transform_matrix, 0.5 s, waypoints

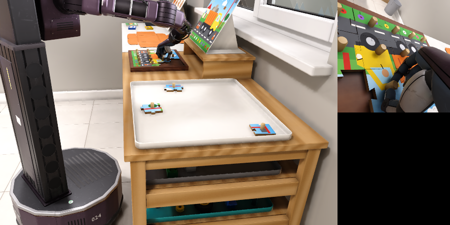R 511 -129 765, 0 5 -100, -20 98 5, 3, tips 15 27 91, 16 48 92, 6 38 54, -8 35 49, -18 34 44. Base. Camera -456 -1192 1161, 62 65 -43, 73 -68 2
matrix: -0.981 -0.196 -0.003 0.511 -0.196 0.979 0.051 -0.129 -0.007 0.050 -0.999 0.765; gripper: 0.003; thumb: 0.015 0.027 0.091; index: 0.016 0.048 0.092; middle: 0.006 0.038 0.054; ring: -0.008 0.035 0.049; little: -0.018 0.034 0.044
base: 0.000 0.000 0.000

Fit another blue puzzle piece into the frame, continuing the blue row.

matrix: -0.981 -0.196 -0.004 0.511 -0.196 0.979 0.050 -0.129 -0.006 0.050 -0.999 0.765; gripper: 0.014; thumb: 0.015 0.021 0.090; index: 0.014 0.058 0.092; middle: 0.006 0.036 0.060; ring: -0.008 0.035 0.052; little: -0.018 0.033 0.047
